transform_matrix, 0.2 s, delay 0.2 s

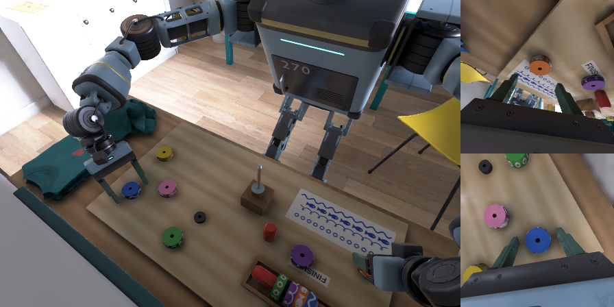R 656 -269 833, 11 48 -87, 97 -25 -1, 76. L 517 325 875, -44 -25 -86, 50 -87 0, 76. Base. Camera 818 192 1416, -53 -39 -75, -55 84 -4
right matrix: 0.222 0.969 0.111 0.656 0.844 -0.248 0.476 -0.269 0.488 -0.012 -0.873 0.833; gripper: 0.076
left matrix: 0.748 0.497 -0.440 0.517 0.429 -0.868 -0.251 0.325 -0.507 -0.001 -0.862 0.875; gripper: 0.076
base: 0.000 0.000 0.000

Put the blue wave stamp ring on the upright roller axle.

right matrix: 0.223 0.969 0.111 0.656 0.844 -0.249 0.475 -0.269 0.488 -0.012 -0.873 0.833; gripper: 0.039
